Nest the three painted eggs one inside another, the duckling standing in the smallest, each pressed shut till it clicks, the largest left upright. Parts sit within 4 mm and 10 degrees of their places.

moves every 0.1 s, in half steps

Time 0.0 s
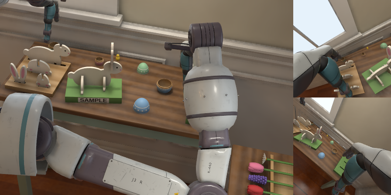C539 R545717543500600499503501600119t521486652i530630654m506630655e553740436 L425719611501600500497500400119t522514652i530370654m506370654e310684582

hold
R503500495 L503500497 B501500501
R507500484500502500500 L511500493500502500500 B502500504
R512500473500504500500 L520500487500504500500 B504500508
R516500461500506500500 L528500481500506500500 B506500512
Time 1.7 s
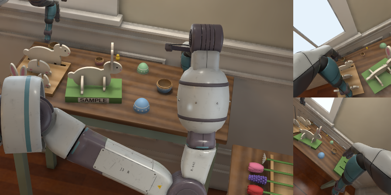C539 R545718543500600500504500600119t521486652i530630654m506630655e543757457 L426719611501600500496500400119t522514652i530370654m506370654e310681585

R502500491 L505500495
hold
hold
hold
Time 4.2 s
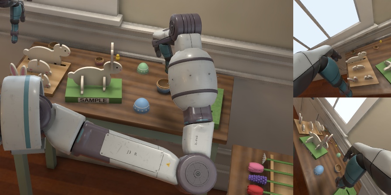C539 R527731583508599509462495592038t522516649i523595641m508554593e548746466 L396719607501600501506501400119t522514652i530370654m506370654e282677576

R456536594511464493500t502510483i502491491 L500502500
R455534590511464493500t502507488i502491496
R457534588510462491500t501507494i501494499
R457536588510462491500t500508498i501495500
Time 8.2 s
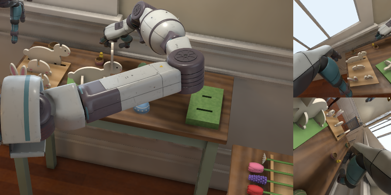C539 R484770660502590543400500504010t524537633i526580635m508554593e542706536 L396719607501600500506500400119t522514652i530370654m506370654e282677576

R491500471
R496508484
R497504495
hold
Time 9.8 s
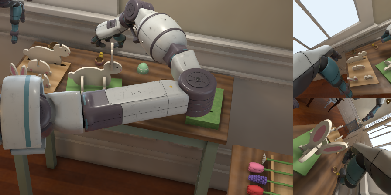C539 R477755638502590543400500503010t524537633i526580635m508554593e549712517 L396719607501600500506500400119t522514652i530370654m506370654e282677576

hold
R497514521496502501500
R493530549494506501500
R485544577488510503500e473464578
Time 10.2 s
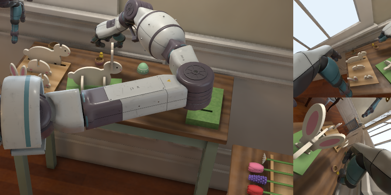C539 R476759645502592540400500506010t524537633i526580635m508554593e548710522 L396719607500600501506501400119t522514652i530370654m506370654e283677576

R477548594486514501500e461462597
R467550598484516502500
R464548594484518502500
R467542578488514501500
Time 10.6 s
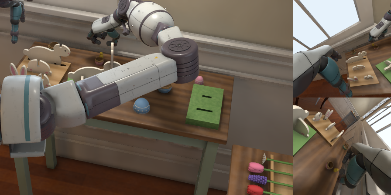C539 R470770664505596527402500518010t524537633i526580635m508554593e538702543 L396719607500600501506501400119t522514652i530370654m506370654e283677576

R472536558494510501500
R485522532498506500500
hold
hold
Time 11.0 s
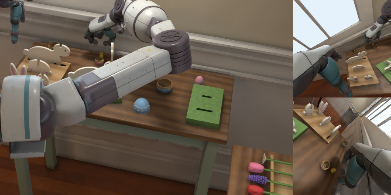C539 R467774669505597525402500521010t524537633i526580635m508554593e532700553 L396719607501600501506500400119t522514652i530370654m506370654e283677576

hold
hold
hold
R500518502
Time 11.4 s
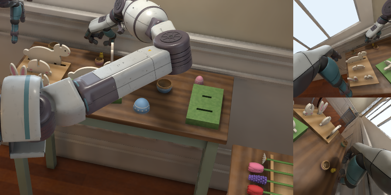C539 R467774669505597525402500521010t524537633i526580635m508554593e533700552 L396719607501600500506500400119t522514652i530370654m506370654e282677576

R499534502
R498548500
R500548500
R500540500
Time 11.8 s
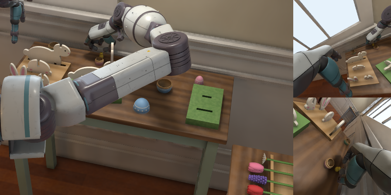C539 R467783669505597525402500521010t524537633i526580635m508554593e532703554 L396719607501600501506500400119t522514652i530370654m506370654e282677576

R500526500
R500512500
hold
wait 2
Rt500503500i500497500
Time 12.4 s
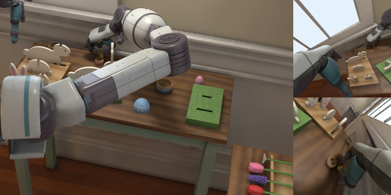C539 R467786669505597525402500521010t524537633i526580635m508554593e532704554 L396719607501600501506500400119t522514652i530370654m506370654e283677576

R500502500t500505500i500496500
Ri500496500
Ri501496500
Rt500502500i501496500
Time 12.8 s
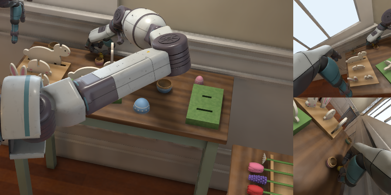C539 R467786669505597525402500521003t525541633i527575635m508554593e532704554 L396719607501600501506500400119t522514652i530370654m506370654e282677576

Ri500496500
Rt500503500i500496500
Rt499504500i500496500
Rt500504500i501496500
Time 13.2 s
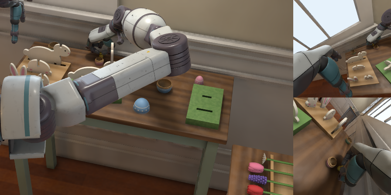C539 R467786669505597525402500521000t524543633i527571635m508554593e532704554 L396719607501600501506500400119t522514652i530370654m506370654e282677576

Rt500500499i500499499
R500500500t500502498i500498498m500500497
R500492502m500499496
R502478500500498500500t501503499i501497499m500500496
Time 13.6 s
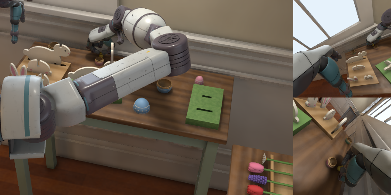C539 R467785669505597525402500521000t524543633i527571635m509554590e532704554 L396719607501600500506500400119t522514652i530370654m506370654e282677576

R500468492500492500500m500500496
R500462482500484500500m500500496
R500462475500476500500i500497499m500500496
R500464471500472500500
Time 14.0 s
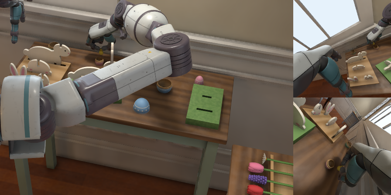C539 R467778666503596526401500510000t524543633i528570635m509554585e533703552 L396719607501600500506500400119t522514652i530370654m506370654e282677576

R501472471500472500500
R502478473498478500500
R500488484498486500500
R499494494
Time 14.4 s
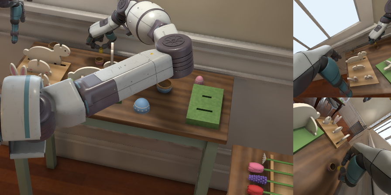C539 R467773661498596526400500495000t525543633i527570635m509554584e534702550 L396719607501600500506500400119t522514652i530370654m506370654e282677576

hold
R500500500
R500502498
R497510486
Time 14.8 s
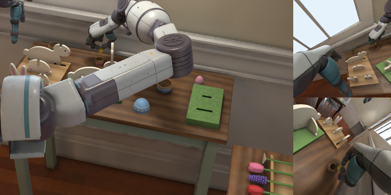C539 R467773661498597526400500494000t525543633i527570635m509554584e534702550 L396719607501600500506500400119t522514652i530370654m506370654e282677576

R493520477
R494530481
R496534491
R498532499
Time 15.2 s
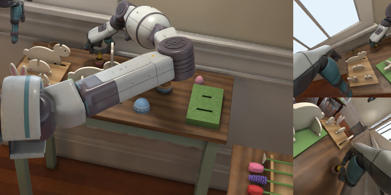C539 R466778657498597526400500494000t525543633i527570635m509554584e536704549 L396719607501600501506501400119t522514652i530370654m506370654e283677576

R500526500
R500520500
R500518498i500498499m500500499
R500512500t500501500i500499500
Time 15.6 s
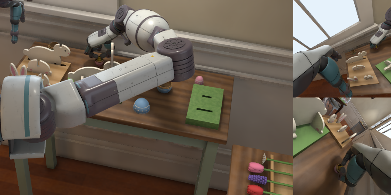C539 R466783657498597526400500494000t525543633i527570636m509554584e535705549 L396719607501600501506500400119t522514652i530370654m506370654e282677576

R500506500t500499500i500501500m500500501
R500502500m500500501
Rt500498500i500502500
Rt500496500i499505500m500500503
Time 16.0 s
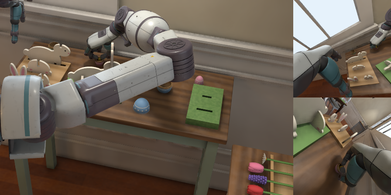C539 R466784657498597526400500494000t524542634i527571636m509554584e535705549 L396719607501600501506500400119t522514652i530370654m506370654e282677576

Rt500495500i499507500m500500506
Rt500497500m500500506
Rm500500503
R500496500m500500503
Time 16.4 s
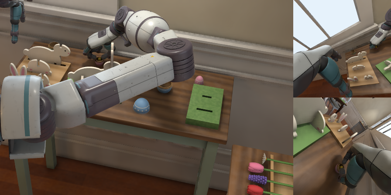C539 R466784657498597526400500494007t524538633i526578636m509554590e535705549 L396719607501600501506500400119t522514652i530370654m506370654e282677576

R500480500498500500500
R503460497496500499500
R512446491494500499500
R522442480489500498500
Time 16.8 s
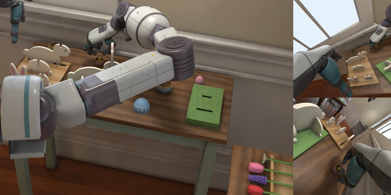C539 R467777657498597524400500494007t524538634i526578636m509554592e536703548 L396719607501600500506500400119t522514652i530370654m506370654e282677576

R537452467485500499500
R546464461485500499500
R541488464487500499500
R527504475491500498500
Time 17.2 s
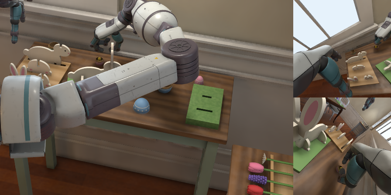C539 R475770649499599515400500494007t524538634i526578636m509554592e538702543 L396719607501600501506500400119t522514652i530370654m506370654e282677576

R513508487494500499500
hold
hold
hold
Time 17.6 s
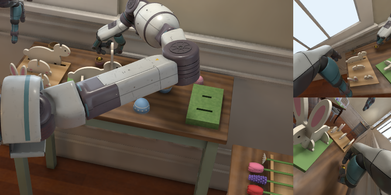C539 R477771647499599513400500494007t524538634i526578636m509554593e539703542 L396719607501600500506500400119t522514652i530370654m506370654e282677576

hold
Rt500496505i499505507m500500506
Rt500483515i500521517m499507527
Rt501464519i503538518m498535552
Rt498458512i506540509m498562551
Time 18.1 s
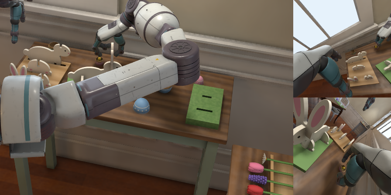C539 R477771647499599513400500494042t525520649i526602653m507562624e539703542 L396719607501600501506500400119t522514652i530370654m506370654e283677576

Rt499467503i507527500m501565531
Rt497483499i505512499m504537508
Rt498493499i503505499m502519500
hold
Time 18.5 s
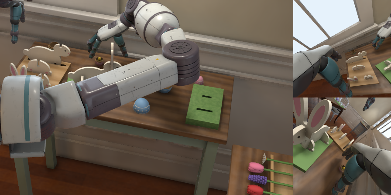C539 R477771647499599513400500494119t522487652i533630654m509625655e539703542 L396719607501600501506500400119t522514652i530370654m506370654e283677576

hold
R526496496500502500500t500501500i500498501m500497500
R554492492502502500500t500505501i500495501m500493500
R583488487502504500500t500508501i500492501m500490500
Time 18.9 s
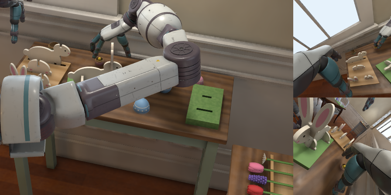C539 R482770647499599513400500495118t522488652i533627654m509626654e540704540 L396719607501600500506500400119t522514652i530370654m506370654e282677576

R599486483502504500500t500510501i500491500m500489500
R607486481502506500500t500510500i500490500m500489500
R607486483502506500500t500510500i500490500m500489500
R607490483502506500500t500510500i500490500m500489500
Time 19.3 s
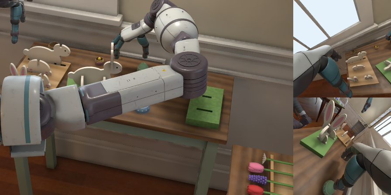C539 R503767643499599515400500499091t522501653i533614655m509612654e545707530 L396719607501600501506500400119t522514652i530370654m506370654e282677576

R607490483504506499500t500510500i500490500m501489500
R607492481503506497500t500511500i500489500m501489500
R607492481501506498500t500511500i500489500m500490500
R607494481501506498500t500511500i500489500m500490500
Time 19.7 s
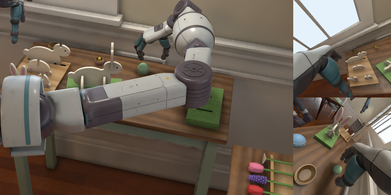C539 R525765639500598518400500503064t522515653i533600655m509598654e547710524 L396719607501600501506501400119t522514652i530370654m506370654e282677576

R607496483504508499500t500510500i500489500m500495500
R607498483504508499500t500509500i500495500m500495500
R609502483501506498500t500502500i500496500m500496500
R607506483501506498500t500502500m500497500
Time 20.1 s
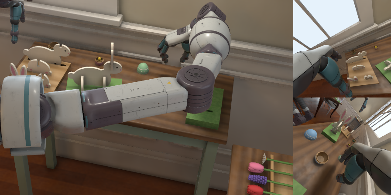C539 R547764636501598520400499508045t522525653i533591655m509591654e549712520 L396719607501600501506501400119t522514652i530370654m506370654e282677576

R605510484503506497500t500501500i500497500
R601520485t500510499i500494499m500496499e498504511
R593530487501504498500t500502500i501500500m499500500
R568540490500504498500i500502500m500501500
